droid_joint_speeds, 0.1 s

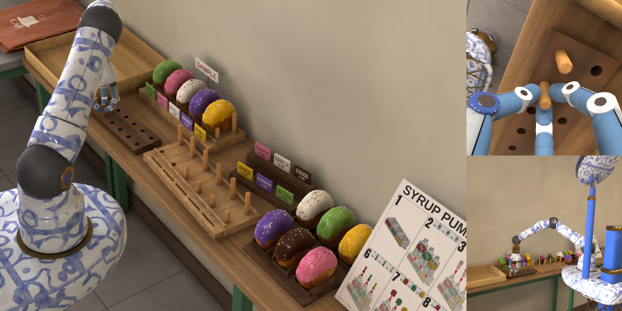R joints -33 53 32 77 -29 58 73, 410 439 51, 0 0 -100, 100 -6 0, 9, tips 0 -13 146, 12 7 147, -10 6 147. Torso joints 509. Base. Camera -320 -1092 1170, 49 62 -61, 80 -60 3

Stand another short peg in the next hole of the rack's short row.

[0.01, -0.05, 0.02, -0.01, 0.03, 0.06, -0.02, 1.00, 0.000, 0.000, 0.000, 0.000, 0.000, 0.000, 0.000, 0.000, 0.000, 0.001, 0.000, 0.000, 0.00]
